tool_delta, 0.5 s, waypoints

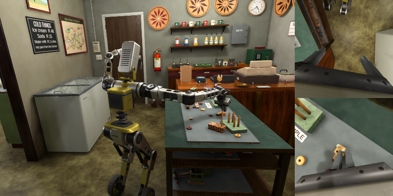R 595 563 1383, 36 86 34, 69 0 -73, 11. L -130 267 1908, 0 100 0, -86 0 52, 110. Base. Camera 635, -1 30 95, 100 5 0

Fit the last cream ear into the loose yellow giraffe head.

R494502518501500500489 L500500500 B500500500
